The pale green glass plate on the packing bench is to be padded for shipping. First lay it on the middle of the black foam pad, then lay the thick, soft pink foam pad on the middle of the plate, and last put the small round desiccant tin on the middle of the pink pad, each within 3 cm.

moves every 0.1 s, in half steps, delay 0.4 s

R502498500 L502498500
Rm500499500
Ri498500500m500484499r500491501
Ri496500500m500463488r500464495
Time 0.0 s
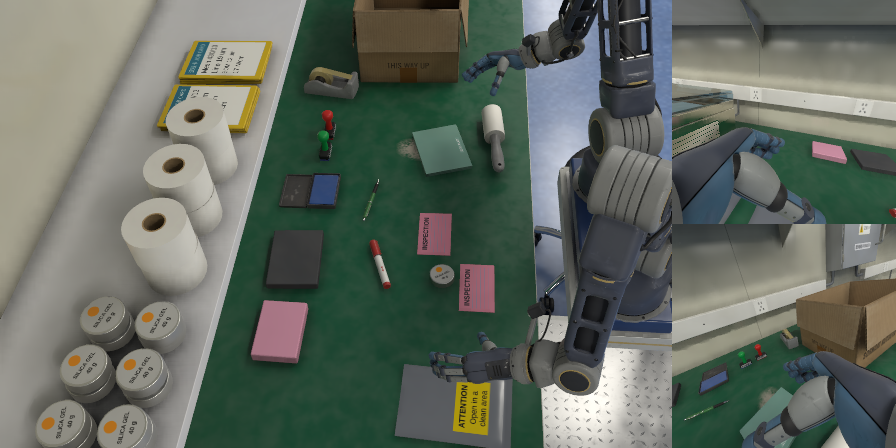C550 R558786593432554450448512585081t513490603i518589604m503590605r489590602e615686564 L526786414457556571588510546081t513510603i518411604m503411605r489410602e583689415

Ri496500500m501453468r502446473
Ri497500500m502464463r502457456
Rm501484473r502480461
Rm501496488r501497479
Rm500499495
Rm500500496r500500497
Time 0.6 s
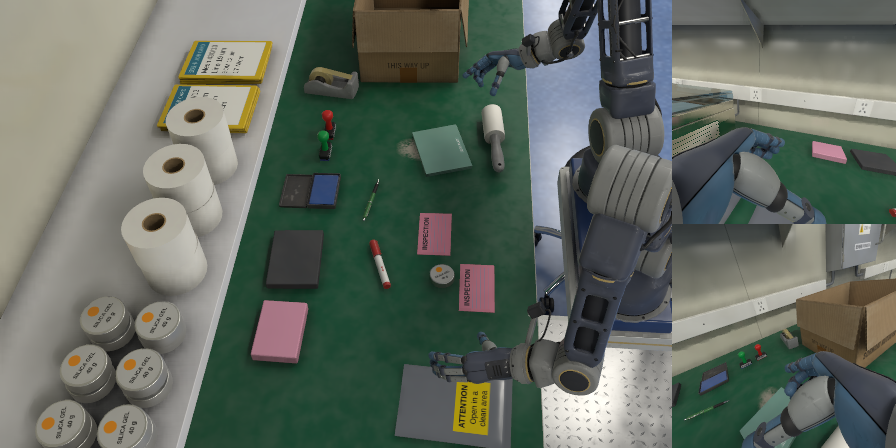C550 R558786593432554450448512585065t513490603i514589604m504545584r490543588e615686564 L526786414457556571588510546081t513510603i518411604m503411605r489410602e583689415

Rm500500497 Lm500501500
Li498500500m500516499r500509501
Li496500500m500537488r500536496
Li496500500m501547468r502554473
Li497500500m502535463r502544457
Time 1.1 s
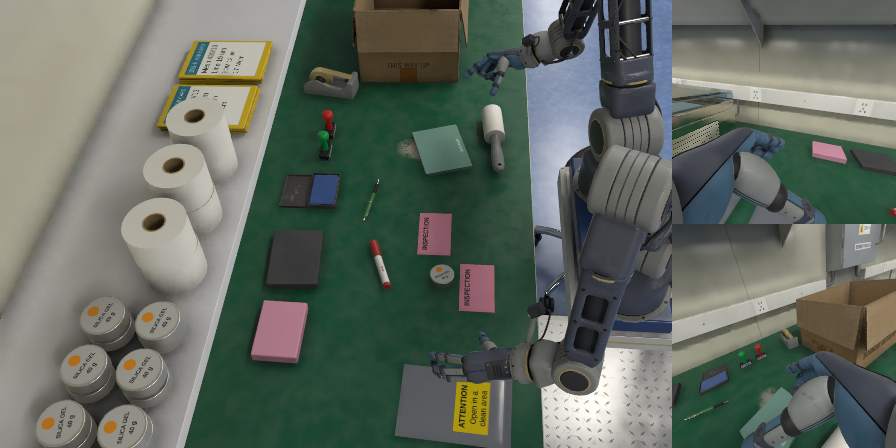C550 R558786593432554450448512585061t513489603i513589604m505536563r492533556e615686564 L526786414457556571588510546081t513510603i518411604m503411605r489410602e583689415

Lr502521462
hold
Lm500501494
Lm500500496r500499496
R498504502502496500500 L499502508502502498500m500500497
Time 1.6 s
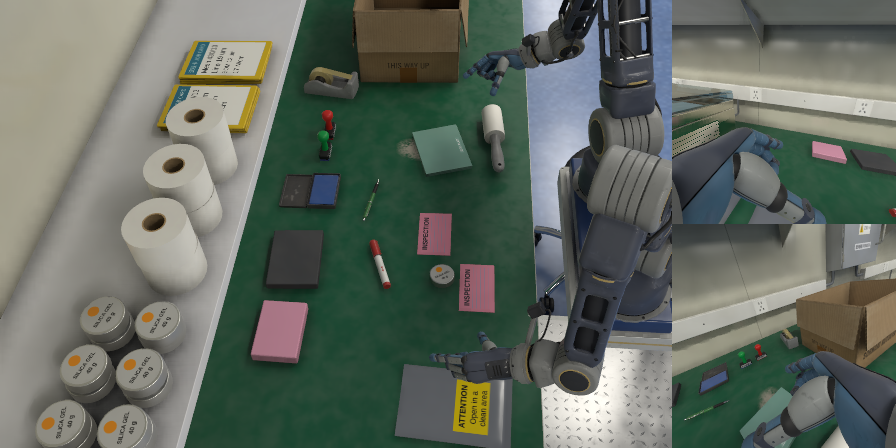C550 R558786593432554450448512585061t513489603i513589604m505536562r491533556e615686564 L526786414457556571588510546061t513510603i513411604m505462572r491466570e583689415

R491510509506490499500 L495508523503506492500
R486514514510484499500 L488518544504510483500r500500499
R484516516512482496500 L481526563505514477500
R482518517514482496500 L481532578506518471500
R482520517514480498500 L482534583504520469500
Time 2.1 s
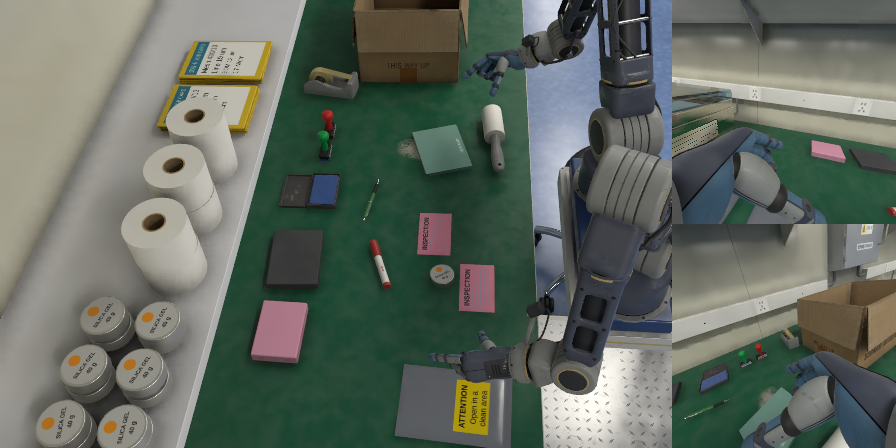C550 R558787593433554450446511584061t513489603i513589604m505536562r491533556e615687564 L526787416458556572589509545061t513511603i513411604m505463563r491466556e583689415

R480522517514478498500 L484534587499518468500
R481520519514480496500 L487534589497518466500
R481520519514480496500 L489534591493518467500
R481520519514480496500 L491534592487518468500
R481520519514478496500 L492532596482516470500
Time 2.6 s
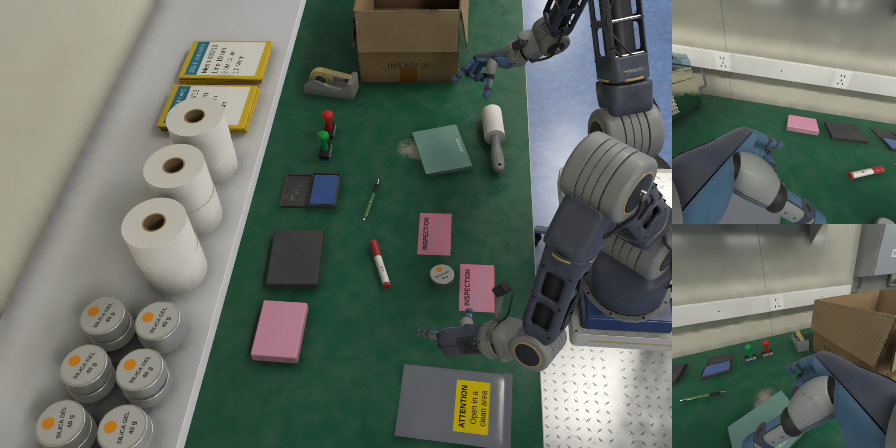C550 R553792597444562445433504574061t513489603i513589604m505536562r491533556e612691571 L522795435484560578594485531061t513511603i513411604m505463563r491466556e576689421

R480520517514478496500 L490530600478516475500
R480520517514480498500 L489528607475514479500
R480520517514480498500 L488526609471512484500
R480522517514478496500 L488520613470512490500
R482522517514478496500 L488514613471510498500
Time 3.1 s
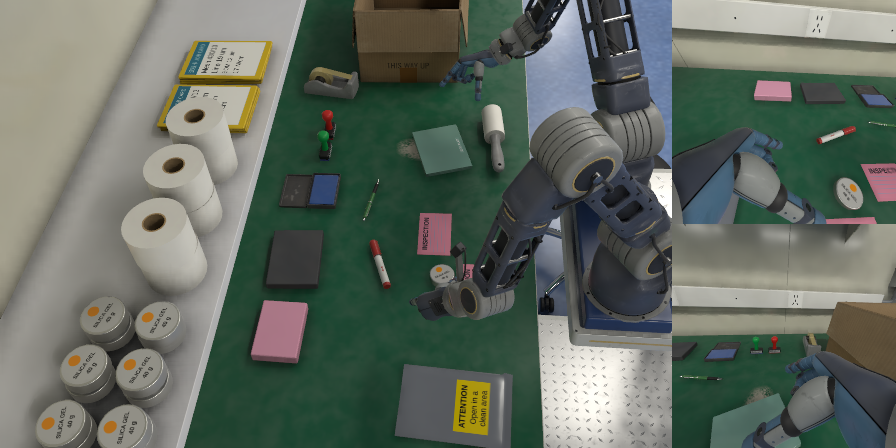C550 R547799603458571444419498559061t513489603i513589604m505536562r491533556e607697578 L520805460515568571589460520061t513511603i513411604m505463563r491467556e568689434

R482522517514480496500 L488510615472508504500
R482522515514480496500 L490508615477506509500
R482522515514480498500 L496506614479504511500
R482524513514478498500 L502506613484504514500
R484524512514478496500 L508508614486504518500
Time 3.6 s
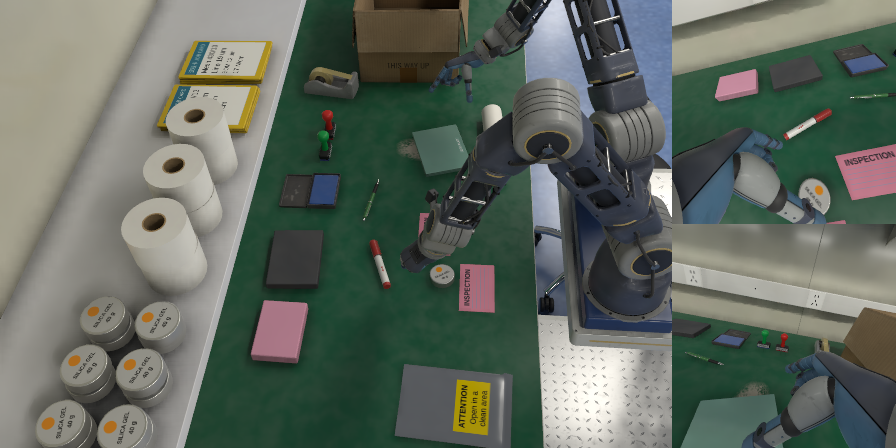C550 R542805607471579446409495541061t513489603i513589604m505536562r491533556e602704584 L516811489529582549587456521061t513511603i513411604m505463563r491467556e562690452

R484524512514480496500 L514510613488504518500
R486526512514480496500 L522514610490504518500
R487528510514478496500 L530518607494504517500
R487528508514478498500 L538524606497504519500
R489530508514480498500 L543528601497506519500
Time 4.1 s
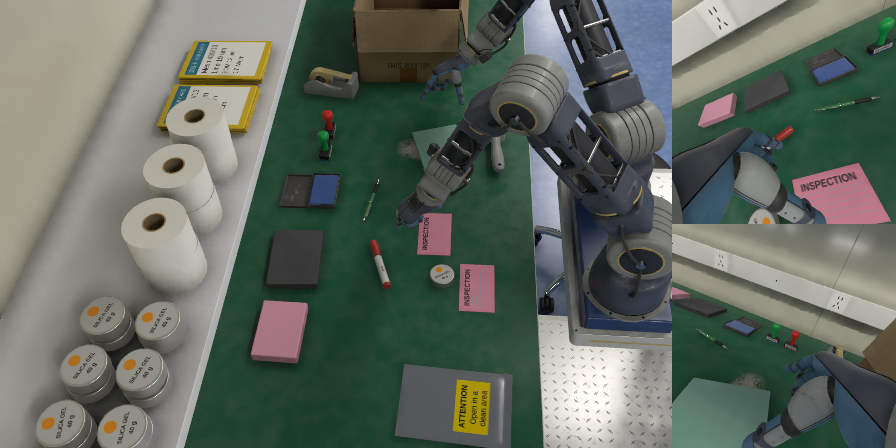C550 R537812612484586452403494522061t513489603i513589604m505536562r491533556e596710587 L516815520520592534593471524061t513511603i513411604m505463563r491467556e559695473

R489530508514480496500 L550532596499506518500
R491530505514480496500 L556534591498506516500
R491528505514480498500 L556534581500504516500
R493528505512484498500 L552532567502504514500
R494528503508488497500 L544526550502504512500
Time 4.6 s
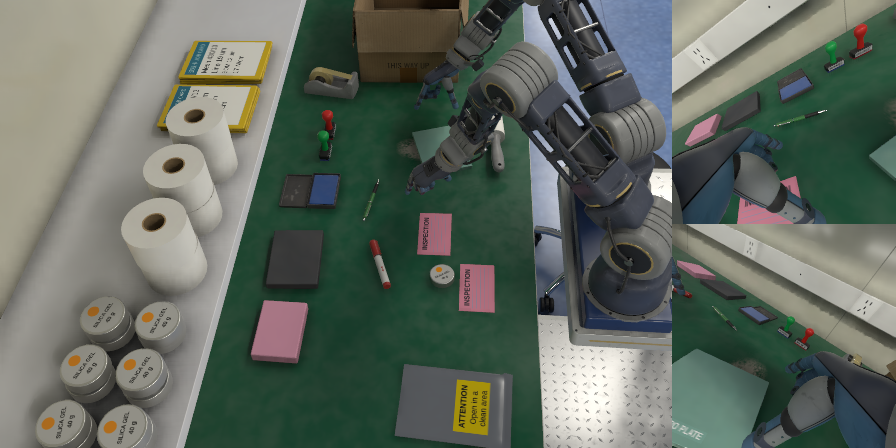C550 R534821615495592461400495502061t513489603i513589604m505536562r491533556e590717590 L525821548506596528597488520061t513511603i513411604m505463563r491467556e559704494

R496526503506492497500 L533520536501504508500
R498518500504494499500 L521512521
R500506500 L511504508500502502500
hold
hold
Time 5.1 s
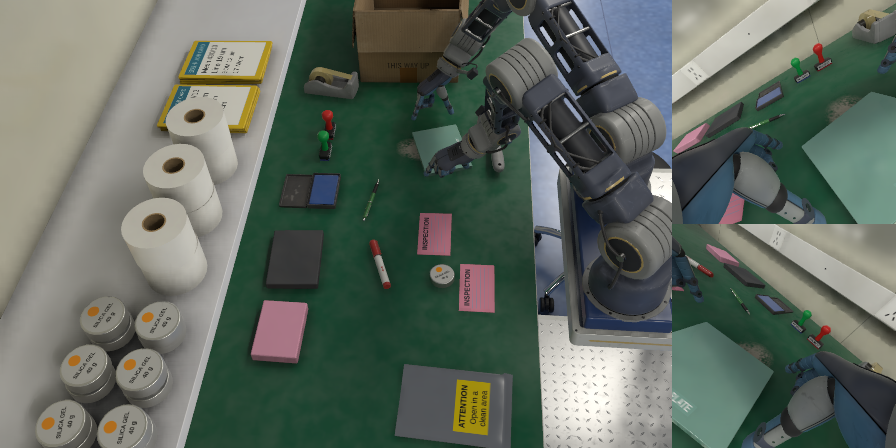C550 R532829617503595470401499487061t513489603i513589604m505536562r491533556e585724592 L537830567495596528599500516061t513511603i513411604m505463563r491467556e564716512

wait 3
R502496498 L501496496
hold
R502496498 L502496498
R502496498
hold
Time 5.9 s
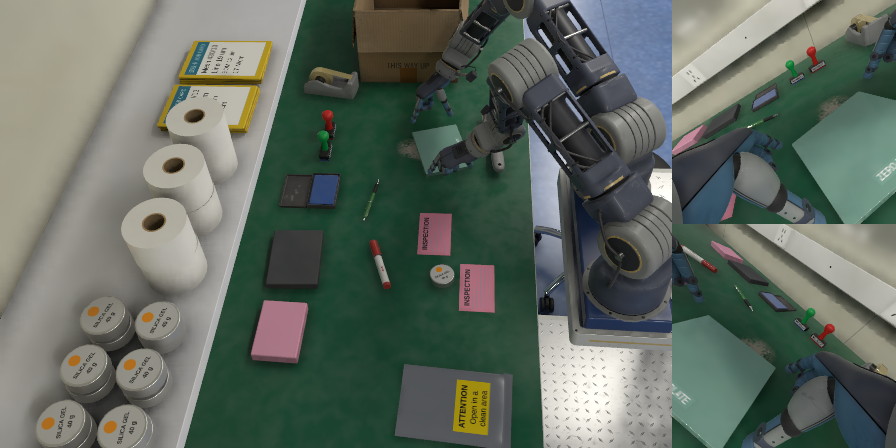C550 R532831617503596471401499485061t513489603i513589604m505536562r491533556e584726593 L539831569494596528599501515061t513511603i513411604m505463563r491467556e565718515

R502500498 L502502498
R504514497 L502514500
R504526497 L504526499
R504530497 L502530502
R501524494 L501524504
R502514488 L501516508
R503506481 L500506514
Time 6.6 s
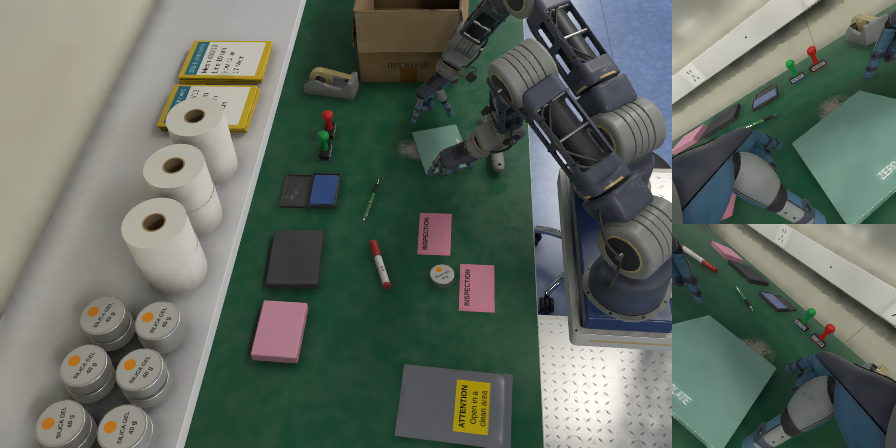C550 R532832617503596471401499485061t513489603i513589604m505536562r491533556e584727593 L539832569494596528599501515061t513511603i513411604m505463563r491467556e565719515

R506500473 L498500525
R508498469 L496498527
R505498477 L499496520
Rt506499501 Lt506499501
Rt508499500i505499501 Lt509499501
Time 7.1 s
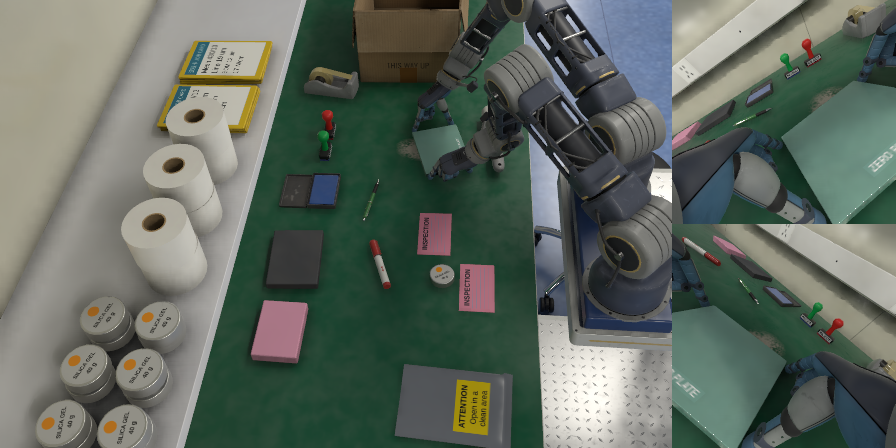C550 R532838615503596471401499485061t513489603i513589604m505536562r491533556e584730595 L539838571494596528599501515061t513511603i513411604m505463563r491467556e565724518

R502500484t510499500i506499501 Lt510498502i505500501
R499496482t511499501i507499502 L501494510t512498502i506500501
R495480479t512499501 L497480507t513498502i507500501
R490462473t513499501i508499502 L490460501t515498502i508500501
R483440468t514499501i509499502 L483432494t515499501
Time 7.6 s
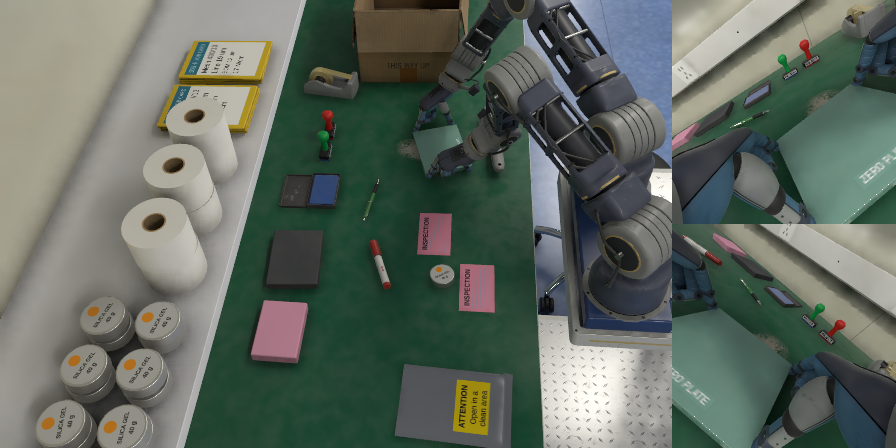C550 R533838613503596472401499486061t506490603i508590603m505536562r491533556e585728594 L538838573494596528599501516062t506511602i509411603m505463563r491467556e565725519

R474426457496498501500t515499500i510499501 L474418486t517499501i509500501
R459426443496500501500t516499500i511498502 L456420472504504501500t517499501i509501501
R446440431496502501500t516499500 L440434460504506501500t518498501i510500501
R434466419496502501500t516500500i511499501 L428458450502508500500t519497501
R429486411498502500500t516500500i511499501 L424478446502508500500t520497501i510499500
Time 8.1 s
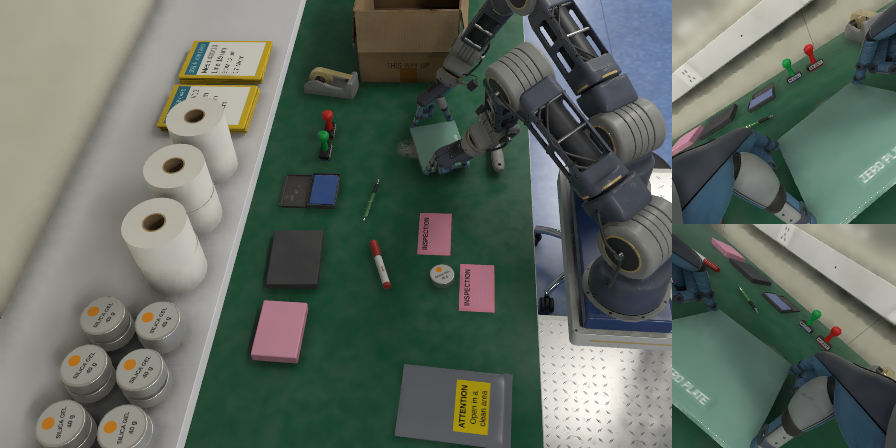C550 R531831611503596472401499486060t508490603i509590603m505536562r491533556e584722591 L536831571494596527599501516061t507510603i509411603m505463563r491467556e565720516

R426496408498502498500t516500500e456492462 L421488445502508502500t520497501
R426496408496502501500t516500500i511498502e454496462 L421490445502508502500t520497501
R426498406496502501500t517500500i511497502 L421492445502508500500t520496501i510499500
R424498406496504501500i511497502 L421492445504508499500t520496501
R423498404496504501500t517500500 L422492447i509498500e462506445
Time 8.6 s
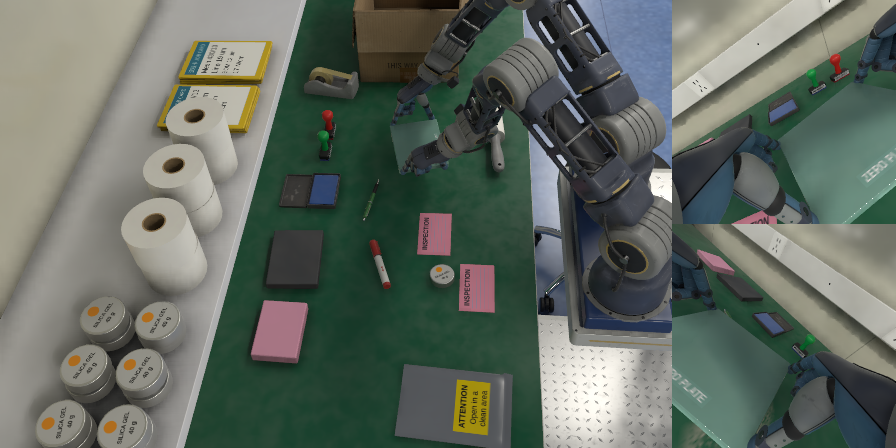C550 R516819598501596472400499491061t510489603i511589603m505536562r491533556e580713581 L520819557496596528599501512061t509511603i512411604m505463563r491467556e561708501

R423498404496502501500t518500500 L422492447502506502500t519495501i509498500
R425498404496500501500i511497501 L422492447502508502500t520495501
R425498404496502501500t517500500 L422490449502508500500i508499500
R425498402496502501500 L422492449502508500500t521496500
R425498402496502501500t516499499 L422492449504508501500
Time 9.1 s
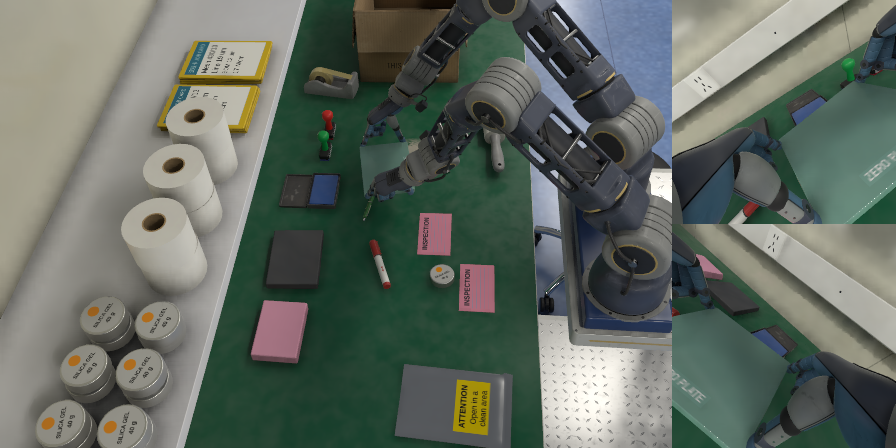C550 R496818580500596472400499497061t511489603i513589604m505536562r491533556e569712572 L498819538497596528600501507061t511511603i513412604m505463563r491467556e551708487

R425498402496502501500i510496502 L422494449504508501500t521496500i507499500
R425498402496502501500t516499499i509496502 L424494450502508500500
R425504402496502501500i508495502 L424500450502506500500
R425508402496502503500 L424504452504506499500i506499500
R427516403496502501500i507495501 L427512454504506501500
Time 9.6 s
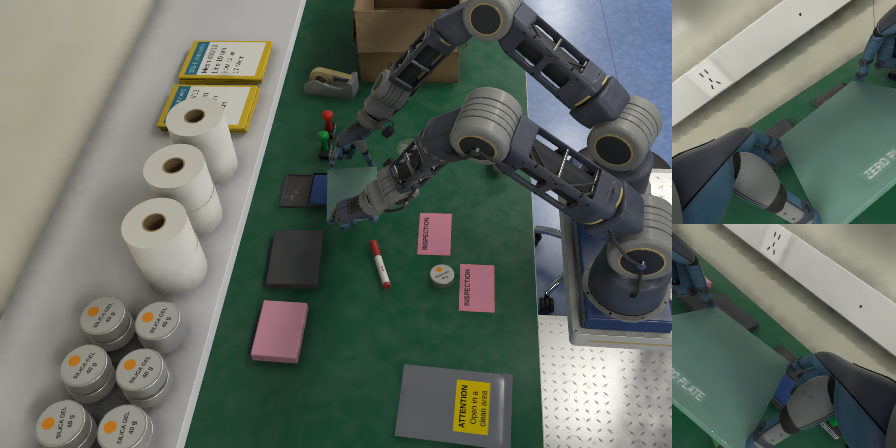C550 R477818562499596472400499502061t513490603i514590603m505536562r491533556e558716561 L476819519499596528600501501061t512511603i514411604m505463563r491467556e542711472

R432520409496502501500i507495502 L431516457502506502500
R441520416i507494502 L441520466502506500500i505499500
R451518426498500500500i507492503 L452518477
R463514437i506492503 L466514487
R474510445i505491502 L477508495i505499500
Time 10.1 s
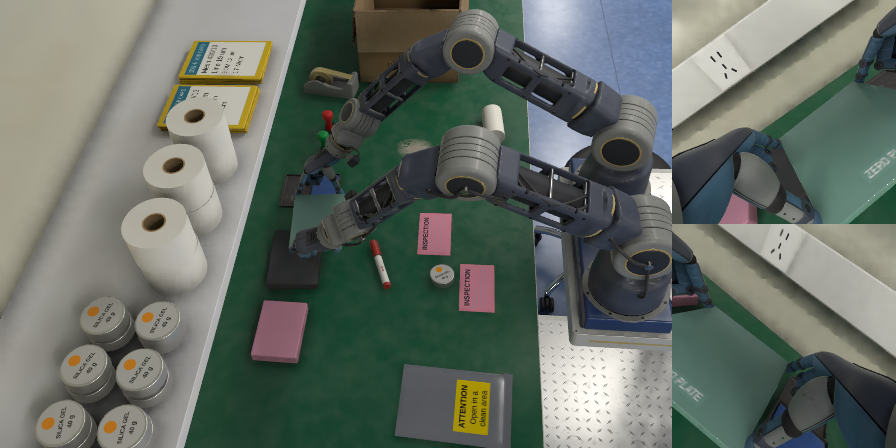C550 R457821543497596472400499507061t513489603i514589604m505536562r491533556e545724546 L454821501500596528600501495061t512511603i514411604m505463563r491467556e534721460

R486504460t515502500 L491500509
Ri505491502 L501496518t519495501
hold
Rt515503501i505491503 Lt518495501i504498500
Rt515504501i505490503
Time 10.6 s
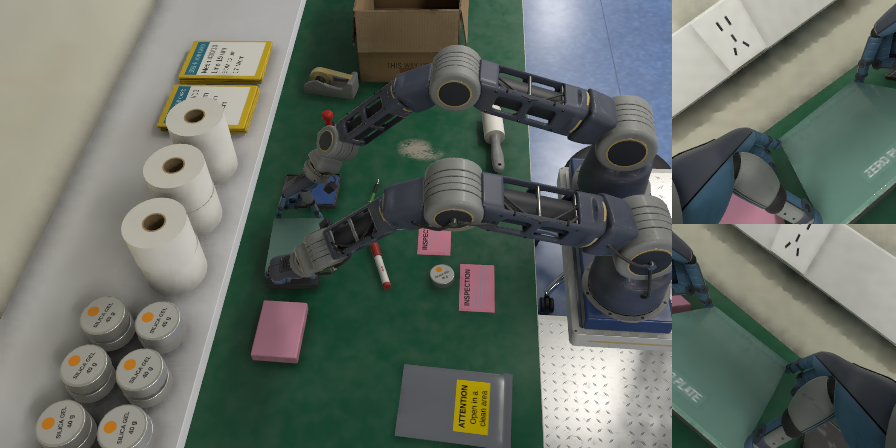C550 R445826532496596473400499509061t513488603i514587605m505536562r491533556e537734534 L442827489501596528600501493061t513511603i514411604m505463563r491467556e528732455

Lt517495501
R502500473i505490502 L505498523t518495501
R502514473t514505501 L505512521t517495501
R502528475 L505526521t518495501
R502530475 L505526523t519496500
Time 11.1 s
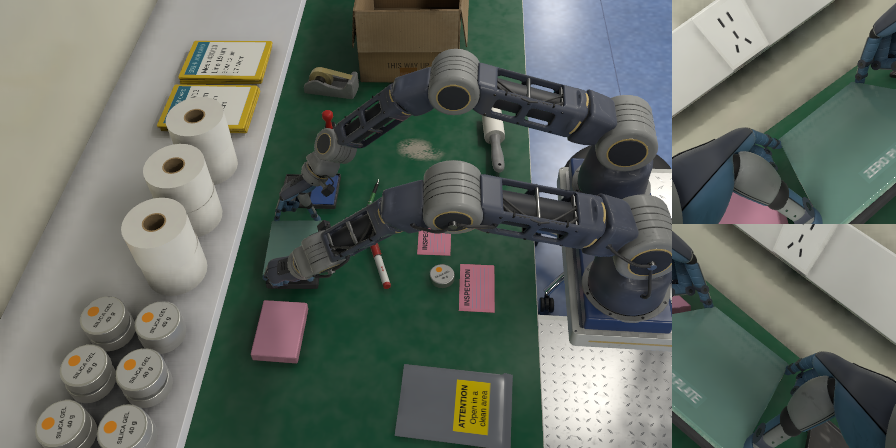C550 R444826531496596473400498509060t513488603i513584605m505536562r491533556e537734533 L441827489501596528600501493061t512511603i513411604m505463563r491467556e528732455

R501520480 L505518520
R503508492t515505501 L503506506
R505498503 L503496492t519496500i504500500
R505488507 L502488488
R503476508t510503501 L503474490i499500500
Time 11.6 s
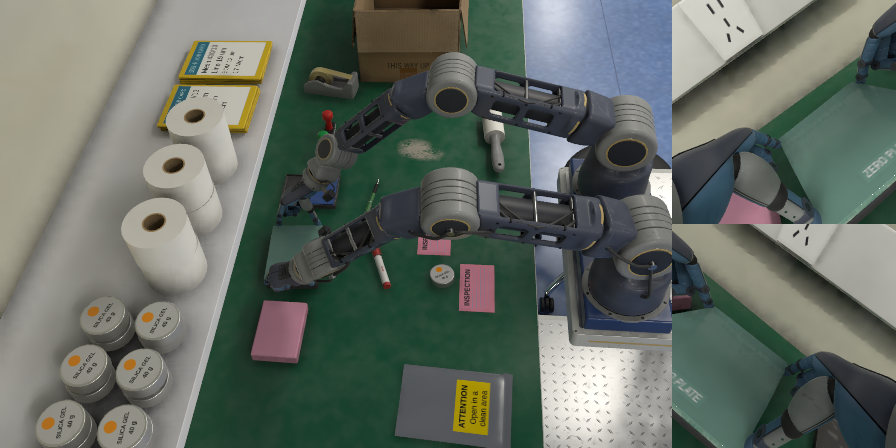C550 R444832531496596473400498509058t513489603i513583605m505536562r491533556e536738535 L441832489502596528600501493061t512510603i513410604m505463563r491467556e527736454

R503456508t507502500i499504499e504476487 L501454494t508498500i497500500
R503446506t504500500i496511498e506470483 L501446494t504499500i496501500
R503462504t494498500i495513497e504480487 L503464495t492502500
R502486502t489497499 L504486497t487503500
Rt489497499 Lt487503499
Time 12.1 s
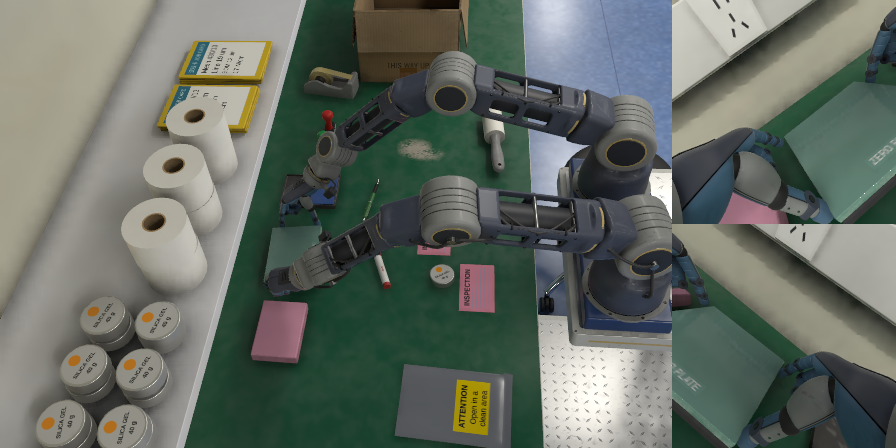C550 R445831534497596471400499508051t521492604i518575607m505536562r491533556e536738537 L441831486501596529600501492059t524508604i517410604m505463563r491467556e527736451

Lt491502499
hold
hold
hold
hold
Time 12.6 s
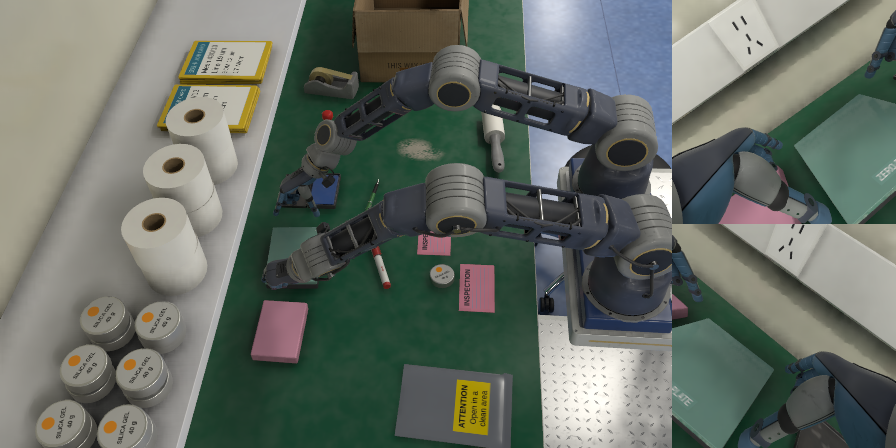C550 R445824534497596471400499508059t516491604i513588604m505536562r491533556e538733535 L441824485501596529600501493059t517509604i513411604m505463563r491467556e529730452

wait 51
R500478486 L514474496
R497462466 L525448490
R494466434496500503500 L539430478502492502500
R493484408492502503500 L550430467503482504500
R490490392491502505500 L556436452503474506500
R490496390491502505500 L558450441505468505500
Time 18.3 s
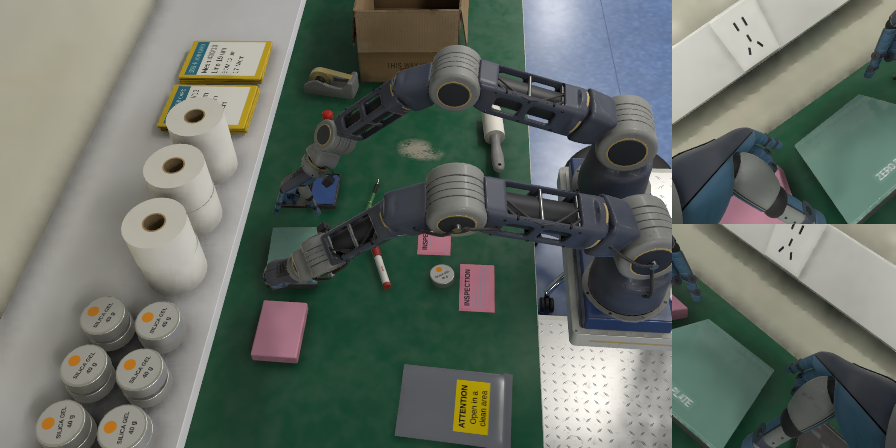C550 R445823533497596471400499508061t513489603i513589604m505536562r491533556e538732534 L442822485501596529600501493061t513510603i513411604m505463563r491467556e529728451

R492500390491502505500 L557466431505464505500
R492498388489502506500 L556476425505462507500
R490498390489504506500e495516448 L558480423505462507500e544470443
R490498390490504503500e496520442 L558482423505464507500
R490502390491502505500e493528449 L556484423505464505500
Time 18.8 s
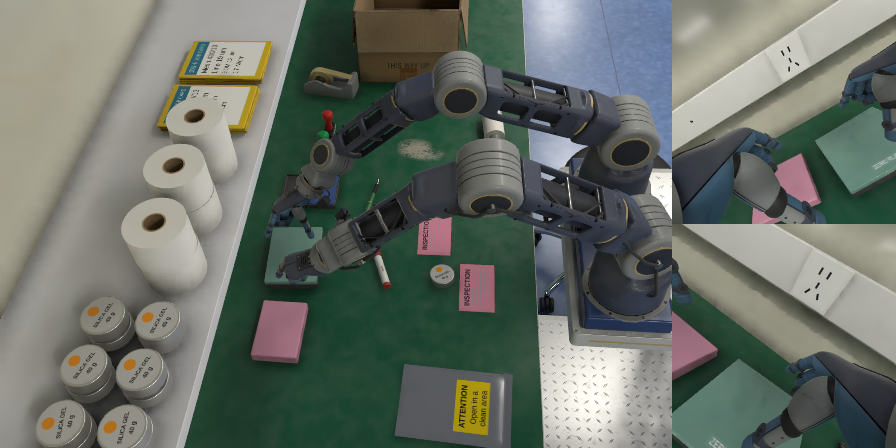C550 R442818510493594465401497510061t513489603i513589604m505536562r491533556e538730524 L454806475492595531599505511061t513510603i513411604m505463563r491467556e542709443

R491508394491502505500 L556484423505464505500
R493518408491502505500 L556484423505462507500
R493524422493502505500 L556484423505462507500
R494528446494502503500 L556484423505464507500
R498524458 L558484423505464507500
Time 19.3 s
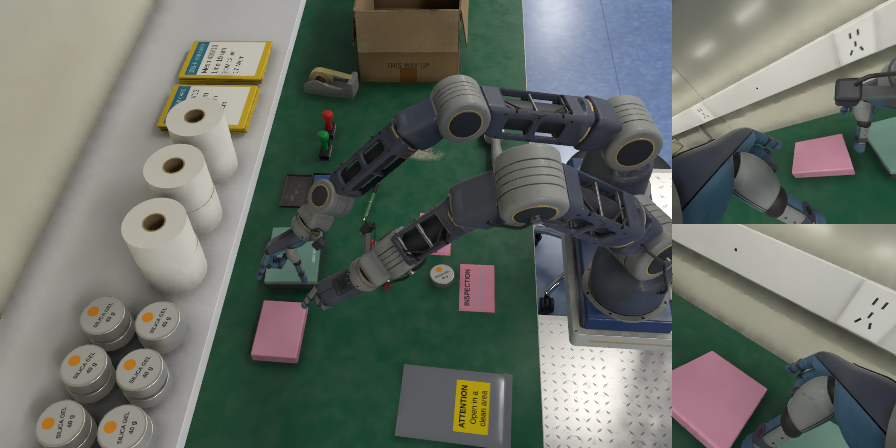C550 R439818480488589457401493513061t513489603i513589604m505536562r491533556e537734511 L468801454475592530589510544061t513510603i513411604m505463563r491467556e554700430

R499514480 L556484425505462505500
L556484425505462505500
L556484425505464507500
L556484423503464508500
L554484424503462506500
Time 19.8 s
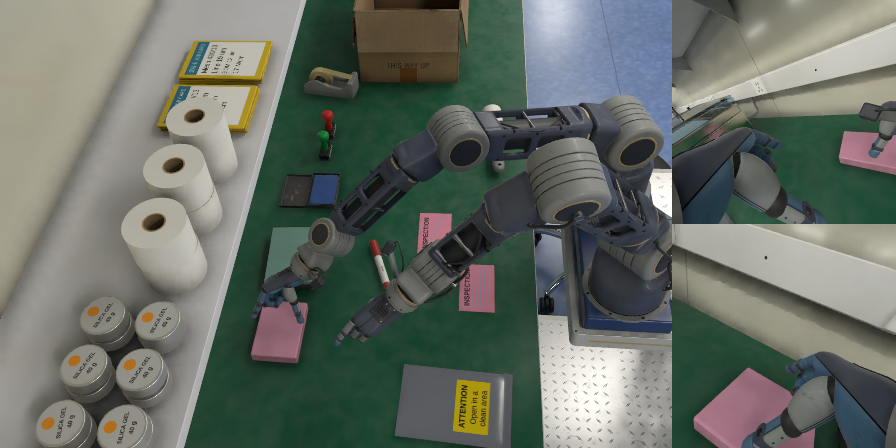C550 R437825461486587452401492514061t513489603i513589604m505536562r491533556e535744502 L482797433459588523568512572061t513510603i513411604m505463563r491467556e565693425

L554486427505464505500e529488494
L547486437505468505500e527490492
L541488446503472506500
L530490459503480504500
L520492473502486502500
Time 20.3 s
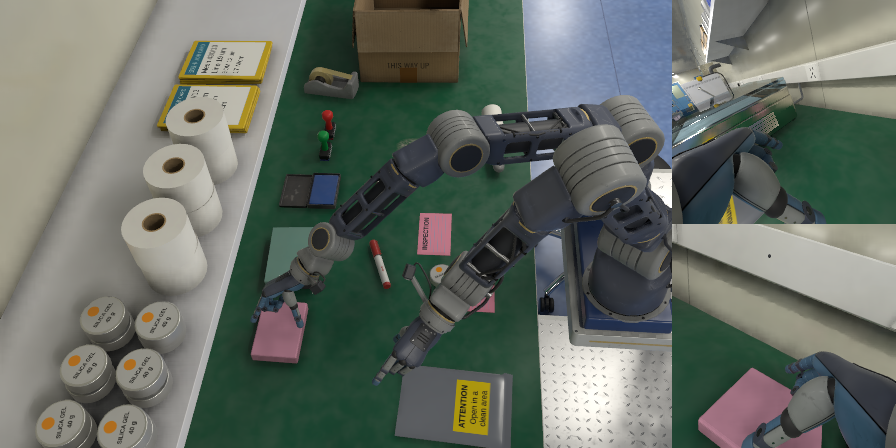C550 R436825460485586452401491514061t513489603i513589604m505536562r491533556e535745501 L496793412448585510538512592061t513510603i513411604m505463563r491467556e575688424

L512496486
hold
hold
hold
hold
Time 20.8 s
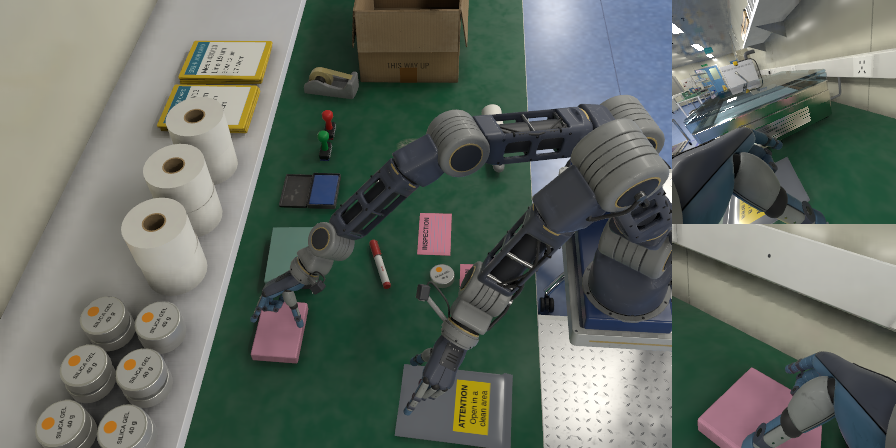C550 R436825460485586452401491515061t513489603i513589604m505536562r491533556e535745501 L505790399444583501516510598061t513510603i513411604m505463563r491467556e580686424

hold
R503498504 L503498504
hold
hold
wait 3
Ri500501500
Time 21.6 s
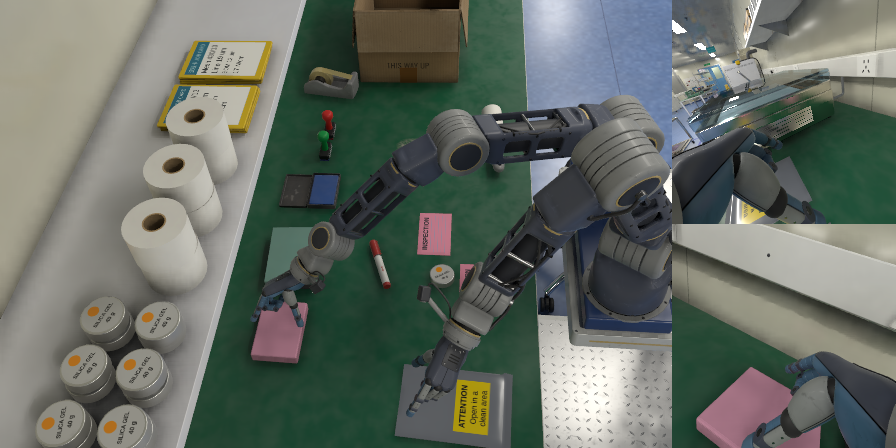C550 R436826460485586452401491514061t513489603i513589604m505536562r491533556e535745502 L506790398444583501516510598061t513510603i513411604m505463563r491467556e580686424

Rt500497499i500505498m500501505r500500501
Rt500490495i502512494m499510520r499502515
Rt498485491i504518489m498542534r498525538
Rt500484489i504517488m498562526r498557538
Rt499489490i503512490m499559508r499570517
Ri501504495m500535495
Ri501503495m501517493
Rt501499498m501508496r500512494
